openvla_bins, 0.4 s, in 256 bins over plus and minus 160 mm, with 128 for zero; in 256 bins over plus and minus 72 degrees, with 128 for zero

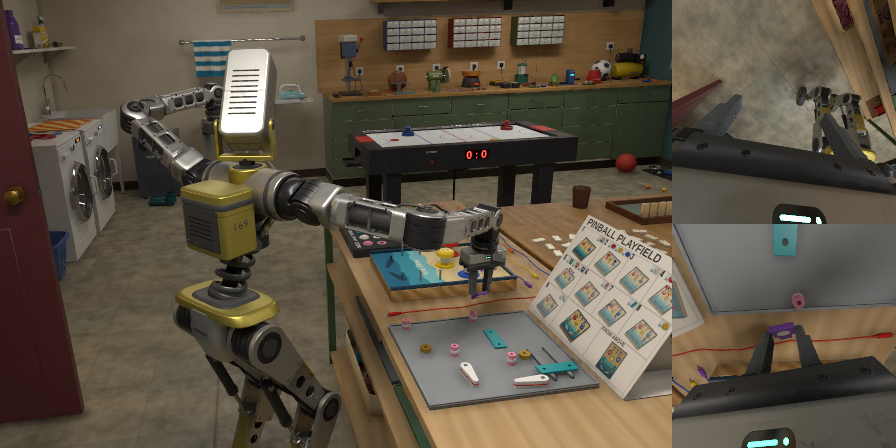R 380 173 1525, 0 91 40, -94 14 -31, 31. L -401 -241 1981, 3 95 32, 75 19 -63, 110. Base. Camera 748, -3 -95 -32

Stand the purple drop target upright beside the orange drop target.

149 114 155 114 107 113 48 128 128 128 128 128 128 255 128 128 128
